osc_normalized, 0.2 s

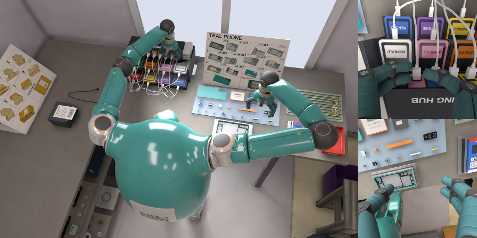R 329 -371 194, -1 0 -100, -19 -98 0, 85, tips 0 -51 146, 12 50 147, -12 50 147. L 612 121 151, 2 3 -100, 5 100 3, 18, tips 0 18 129, 12 -16 130, -12 -17 130. Base. Camera -357 -240 1348, 44 18 -88, 21 -97 -9

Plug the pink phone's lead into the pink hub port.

[0.000, 0.000, 0.000, 0.000, 0.000, 0.000, -0.33, 0.000, 0.000, 0.000, 0.000, 0.000, 0.000, 0.000, 0.000, 0.000, -0.156, 0.064, 0.133, -0.010, 0.002, -0.042, 0.65, 0.000, 0.000, 0.000, 0.000, 0.000, 0.000, 0.000, 0.000, 0.000, 0.000, 0.000, 0.000]
